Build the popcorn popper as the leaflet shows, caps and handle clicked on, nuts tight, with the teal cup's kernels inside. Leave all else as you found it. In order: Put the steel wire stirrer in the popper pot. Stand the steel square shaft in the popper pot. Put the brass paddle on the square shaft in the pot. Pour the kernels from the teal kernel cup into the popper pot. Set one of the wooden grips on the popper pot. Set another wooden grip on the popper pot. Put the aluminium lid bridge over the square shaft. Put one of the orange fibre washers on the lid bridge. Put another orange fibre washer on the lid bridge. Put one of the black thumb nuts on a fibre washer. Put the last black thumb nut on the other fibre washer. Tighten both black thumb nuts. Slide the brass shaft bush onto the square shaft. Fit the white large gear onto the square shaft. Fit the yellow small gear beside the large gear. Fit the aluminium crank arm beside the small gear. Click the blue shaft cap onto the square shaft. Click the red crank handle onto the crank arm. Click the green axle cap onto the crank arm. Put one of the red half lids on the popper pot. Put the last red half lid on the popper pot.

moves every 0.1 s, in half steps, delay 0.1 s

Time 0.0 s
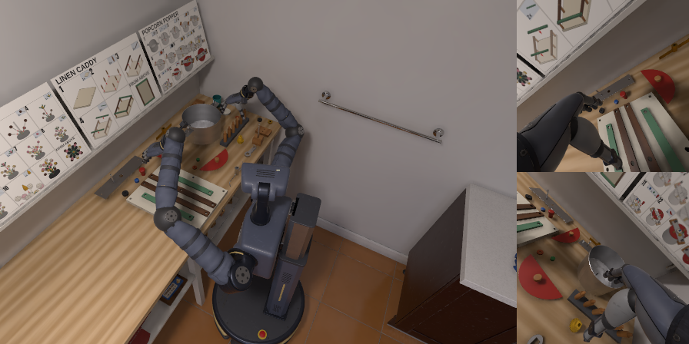C548 R487759572500600500405500530096t515488623i521606624m504606625r487607622l472604602e566766553 L415760487500600500595500470096t515512623i521394624m504394625r487393622l472396602e440741404

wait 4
Re498502503 Le497496498
hold
Re497504505 Le495494497
hold
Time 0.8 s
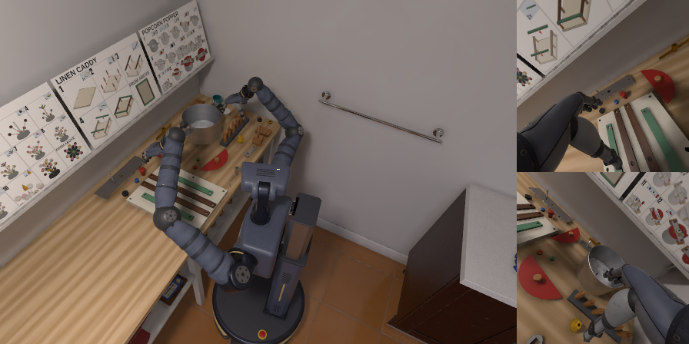C548 R487759573500600500405500530096t515488623i521606624m504606625r487607622l472604602e566766554 L415760487500600500595500470096t515512623i521394624m504394625r487393622l472396602e440741404

Re496506507 Le493492496
hold
Re492510509 Le493490496
R501502498e489514510 Le493490496
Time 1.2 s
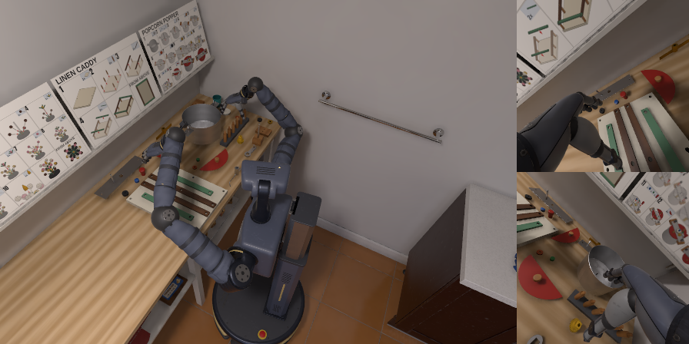C548 R487760572500600500405500530096t515488623i521606624m504606625r487607622l472604602e565768555 L415760487500600500595500470096t515512623i521394624m504394625r487393622l472396602e439739403

Re486514510 L500500500e491488495
Re481520512 Le491490495
R500500500e472524515 Le491488495
Re455536519 Le491488495
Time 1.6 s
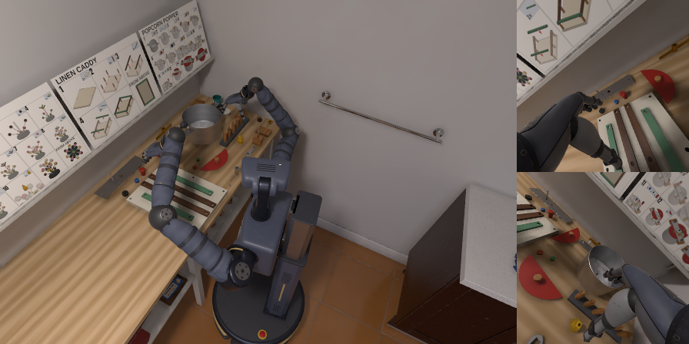C548 R487760572500600500405500530096t515488623i521606624m504606625r487607622l472604602e560772558 L415760487500600500595500470096t515512623i521394624m504394625r487393622l472396602e437737402

Re436544519 Le491488495
R498502499e442536514 Le491486495
Re471514505 Le491484495
Re496500500 L501500498e490486496
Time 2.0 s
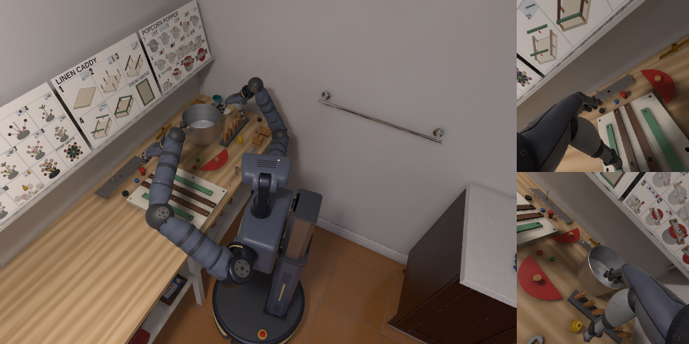C548 R487760572499600500405499530096t515488623i521606624m504606625r487607622l472604602e550779561 L415760487500600500595500470096t515512623i521394624m504394625r487393622l472396602e435733401

Re504498498 Le490486496
Re502498497 Le490484496
Re499498497 Le490482496
Re499500497 Le490482496
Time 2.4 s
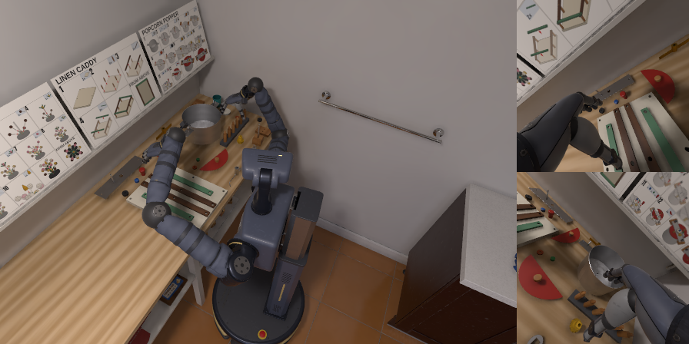C548 R487760572500600500405500530096t515488623i521606624m504606625r487607622l472604602e550779560 L415760487500600500595500470096t515512623i521394624m504394625r487393622l472396602e434731400

Re499500494 Le490482496
Re499500494 Le490482496
Re499500494 Le492482498
R500500500e500500493 Le492482498
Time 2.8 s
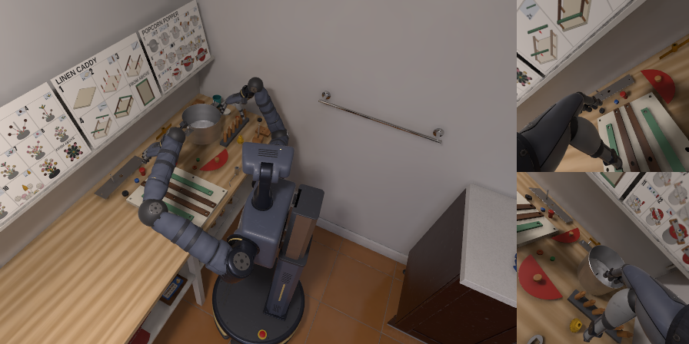C548 R487760572500600500405500530096t515488623i521606624m504606625r487607622l472604602e550779559 L415760487500600500595500470096t515512623i521394624m504394625r487393622l472396602e432727400

Re500498493 Le492482498
Re498498492 Le492482498
Re496500491 Le492482498
Re497500489 Le492480498
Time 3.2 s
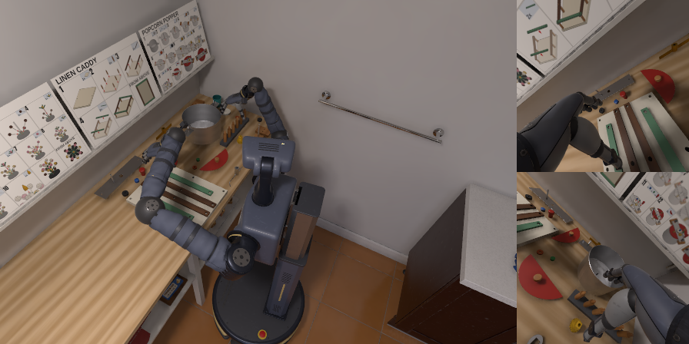C548 R487760572500600500405500530096t515488623i521606624m504606625r487607622l472604602e549779557 L415760487500600500595500470096t515512623i521394624m504394625r487393622l472396602e429722399

Re498498487 Le492480498
Re498498487 Le494482499
Re498498487 Le494482499
Re498498487 Le494482499
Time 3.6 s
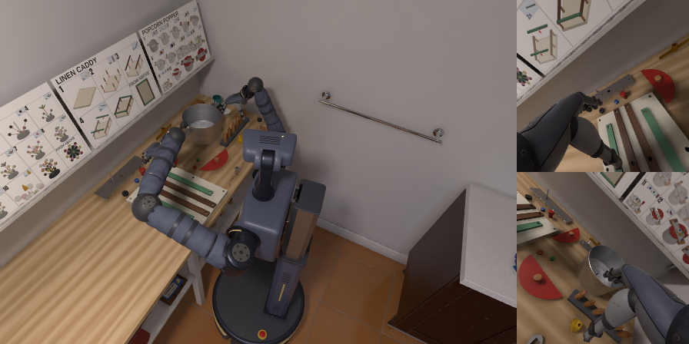C548 R487760572500600500405500530096t515488623i521606624m504606625r487607622l472604602e549779555 L415760487500600500595500470096t515512623i521394624m504394625r487393622l472396602e428718399

Re499496486 Le494482499
Re499496486 Le494482499
Re501496484 Le496482500
Re502496485 Le494484501
